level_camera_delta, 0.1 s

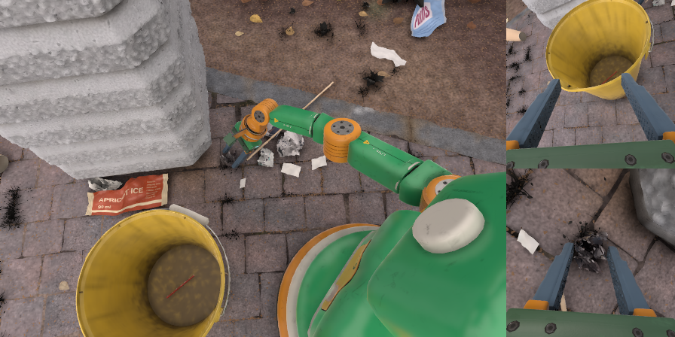R -97 817 364, -46 88 -13, -52 -15 84, 44. L -165 481 -163, -28 63 72, 95 29 12, 80. Camera 846, -3 93 37, 100 4 0

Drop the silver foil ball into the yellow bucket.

R500494500500500500499 L500500500500500500500
